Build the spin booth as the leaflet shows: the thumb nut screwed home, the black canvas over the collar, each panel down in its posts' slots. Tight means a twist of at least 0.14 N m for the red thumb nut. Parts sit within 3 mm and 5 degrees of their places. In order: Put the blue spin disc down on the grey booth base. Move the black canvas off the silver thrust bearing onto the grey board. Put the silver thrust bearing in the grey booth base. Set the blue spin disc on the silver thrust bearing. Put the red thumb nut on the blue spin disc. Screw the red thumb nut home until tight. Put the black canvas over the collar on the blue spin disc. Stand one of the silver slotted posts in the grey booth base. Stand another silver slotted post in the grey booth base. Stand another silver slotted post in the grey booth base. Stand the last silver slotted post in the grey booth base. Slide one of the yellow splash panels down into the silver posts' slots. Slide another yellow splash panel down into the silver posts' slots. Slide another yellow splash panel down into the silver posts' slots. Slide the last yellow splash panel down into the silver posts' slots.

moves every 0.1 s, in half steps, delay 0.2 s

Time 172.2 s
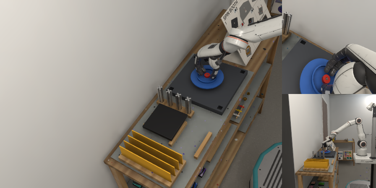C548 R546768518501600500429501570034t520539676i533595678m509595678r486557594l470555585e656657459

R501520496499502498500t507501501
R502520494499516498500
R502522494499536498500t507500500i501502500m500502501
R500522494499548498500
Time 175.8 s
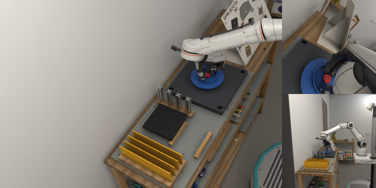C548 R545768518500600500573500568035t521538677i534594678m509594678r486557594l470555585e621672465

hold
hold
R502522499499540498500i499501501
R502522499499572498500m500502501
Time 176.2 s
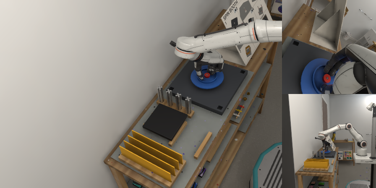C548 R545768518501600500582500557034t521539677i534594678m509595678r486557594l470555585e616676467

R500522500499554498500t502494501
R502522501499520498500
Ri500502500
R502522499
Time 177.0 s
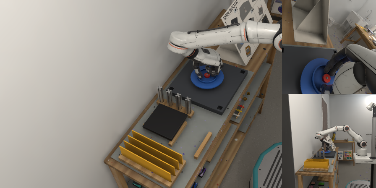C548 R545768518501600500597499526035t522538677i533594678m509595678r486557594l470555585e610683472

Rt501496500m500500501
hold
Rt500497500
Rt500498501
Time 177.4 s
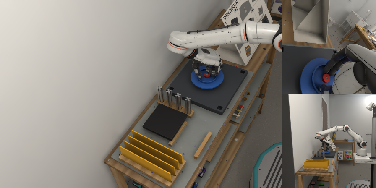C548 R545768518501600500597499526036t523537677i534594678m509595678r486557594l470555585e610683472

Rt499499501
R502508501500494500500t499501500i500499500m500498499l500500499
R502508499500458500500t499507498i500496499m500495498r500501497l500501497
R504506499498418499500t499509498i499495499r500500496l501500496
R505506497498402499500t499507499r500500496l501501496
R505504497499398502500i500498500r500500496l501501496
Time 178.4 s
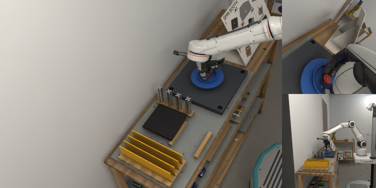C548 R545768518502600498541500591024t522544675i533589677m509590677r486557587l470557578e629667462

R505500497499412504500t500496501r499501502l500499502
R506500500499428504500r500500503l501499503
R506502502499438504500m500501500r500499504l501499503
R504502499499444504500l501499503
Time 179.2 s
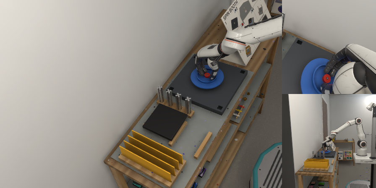C548 R546768518503600499433502574030t522541676i533591678m509593677r486558590l470556581e655657459

R503500503499468502500t499500500
R504500501499468502500t500504500i500499500m500499500r500500499l501500499
R504500501498468501500t500507499i499497500m500497499r500500496l501501496
R504500501498468501500
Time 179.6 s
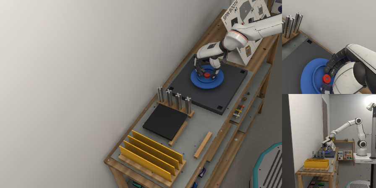C548 R546768518503600500416502554032t521539676i534593677m509593677r486558591l469556582e656657460

R501500502498466501500t500501500i500499500m500499500r500500496l501501497
R501500502498464501500t500498500i500501500m500501500r500501496l500501497
R501500502499464502500t500497501m500502501
R502498501499464502500t500495501i500504501m500503501r500499504l500499503
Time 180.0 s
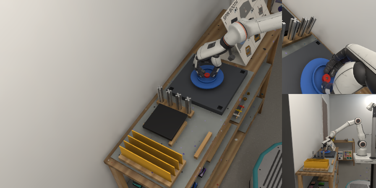C548 R546768518502600500405502531024t522545675i533590677m509590677r486558587l470557578e656657462

R502498499498464501500t500495501i501504501
R502500501498458501500
R501500502498446499500r499500503l500500502
R501498502498436499500r500500503l500500502
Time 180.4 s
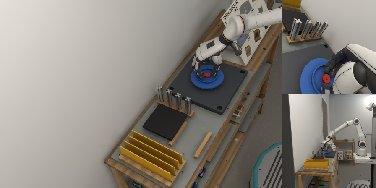C548 R546768518501600500400501504031t522540676i533593678m509593678r486557589l470556580e653658466

R501498502496442499500t500501500r500500503l500500502
R504500501496468499500t500501500r500500503l500500502
Ri500499500l501500502
hold
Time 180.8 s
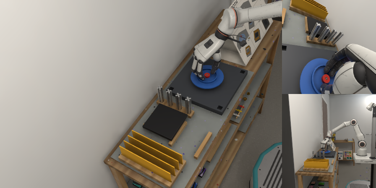C548 R546768518501600500407501462034t522539677i534594678m509593678r486557592l469556582e646662474

R502498501l501499501
R502502501t500504500i500495500m500496500
R502510499t500505500i500494500m500495500
R502518499i500494500m500495500
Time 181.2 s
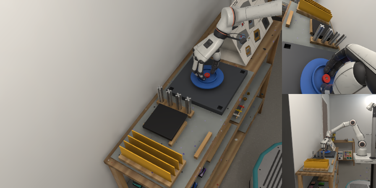C548 R546768518502600499409501458033t522540677i534594678m509593678r486557594l470556584e645662475

Rt500505500i499493500m500495500
Rt500505500i499493500m500495500
Rt500506500i499493499m500495500
R506520500501508498500t500502500i500492499m500500499
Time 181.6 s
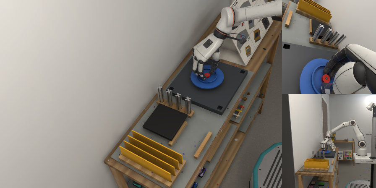C548 R546768518501600499409500459024t522543677i534588679m509588678r486557594l470555584e644662475

R506520500502538499500t500510497i499493498m500496498r500500498l500500499
R506520500502564499500t502522493i498488496m499490496r500500496l500501497
R507518498502566501500t504534487i496484493m499484493r500500496l501500496
R506518500502554501500t506534487i496484493r500500496l501501496
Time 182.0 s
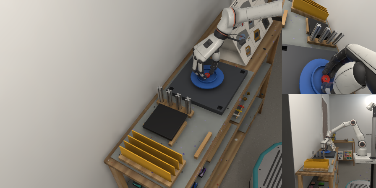C548 R546768518502600499405501470019t520544677i535584679m509586678r486557594l470555584e647661473

R504518499502546499500t507533488i496484494m499484493r500500496l501501496
R504518501502544499500r500500496
R504516501502530499500r500501496l500501497
R504516501502514499500r500501496l500501497
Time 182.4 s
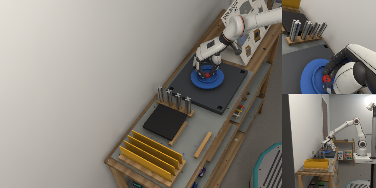C548 R546768518501600498401501513014t517548676i534583678m509585677r486557589l470557579e653658465

hold
Rr499501496l500501497
hold
R504518501501508498500
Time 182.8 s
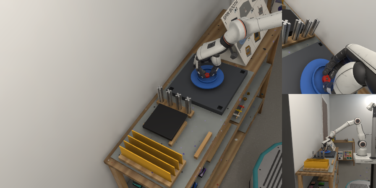C548 R546768518501600499404501527014t517548676i534582678m508584677r486558584l470558575e655657463

R504518501501522498500r500502498l500501499
R504518501501530498500
R504518501501532498500
R504518499501532498500r499502499
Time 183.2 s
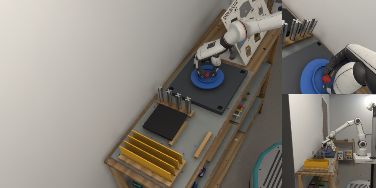C548 R546768518501600499406501534014t517548676i534582678m508584677r486559581l469559573e656657462

R504518499501530498500
R504518501501520498500
hold
R504516501501502498500
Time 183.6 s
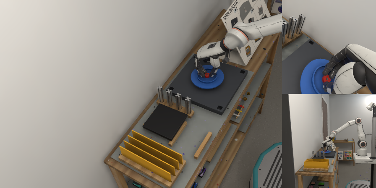C548 R546768518501600499416501555014t516548676i534582678m508584677r485561580l469560573e656657460

hold
hold
R506518500501516498500
R504518499501530498500
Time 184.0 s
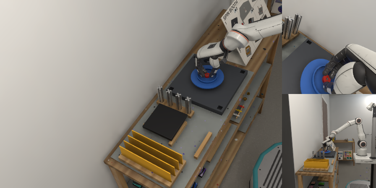C548 R546768518501600499418501558014t516548676i534582678m508584677r485561580l469560573e656657460

R504518499501534498500
R504518499499536498500
R504518499501536498500
R504518499501526498500
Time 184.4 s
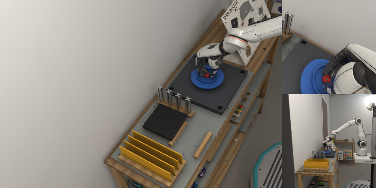C548 R546768518501600499430501571014t516548676i534582678m508585677r485561580l469560573e656657459

hold
hold
R506518500499534498500
R506518500499568498500
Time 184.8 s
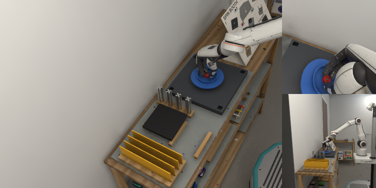C548 R545768518501600499443501582014t514548676i534581677m508585678r485561580l469560573e654657459

R504518499501558498500
R507518498501526498500
hold
hold
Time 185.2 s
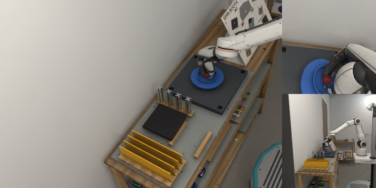C548 R545768518500600500472500596013t512548675i534580677m508585678r485561580l469560573e648658459

R506518500499542498500
R506518500499574498500
R507518498499556498500
R509518496499522498500
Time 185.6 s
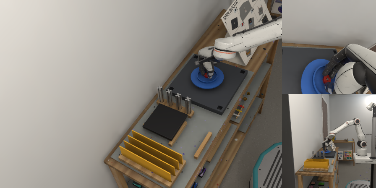C548 R545768518500600500484500599013t511549675i534580677m508585678r485561580l469560573e645659459

hold
hold
R511510497t512523493i498491497m500487495
R511504497t504508499i499497499m500495499
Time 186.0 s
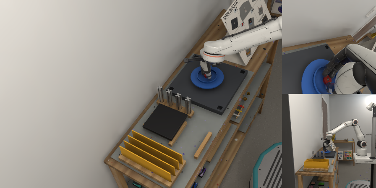C548 R544768518501600500508500600011t508549674i533578677m508586677r485561580l469560573e638662460

Rt500499500i500501500m499500500
Rt500498500m499501500
Rt501498500i499502500m500501500
Rt501497500i499502500m500502500
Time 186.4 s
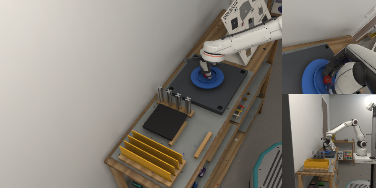C548 R544768518501600500508500600014t507548675i534580677m508588678r485561580l469560573e638662460

Rt503493501i500508500m500505500r500499502l500499502
Rt509490501i500514500m500509500r500500505l500500504
Rt513490502i500515501m501509500r500498505l500498505
Rt514492502i499513501m501508501r501496506l502497508
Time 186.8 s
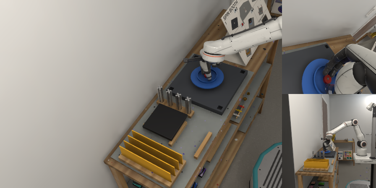C548 R545768518501600500509500600023t509544675i534585677m508591677r485560581l468559574e638662460

Rt509501502i499503501m501500501r501497510l502497508
Rt502505501i500499501m500497501r500499508
R502508501t499506500m500496500
Rt499508499i500495500m500495500
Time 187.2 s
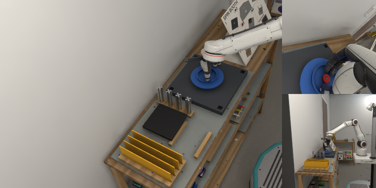C548 R546768518501600499509501600038t523537677i533596678m509598678r486557591l470556583e639662460

R502510499i500500499m500495500
Rm500495500
R502510499501506498500t500504500i500501500m500495500
R502512501501542498500t500504500i500502501m500495500
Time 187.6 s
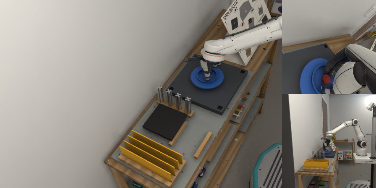C548 R546768518501600499509501600028t522543677i533595678m509591678r486557593l470556584e639662460

R502514501501580498500t500505500m500499500
R500516500501600498500t500506499m500501500
R500520500499598498500t501507499
R501520502499568496500
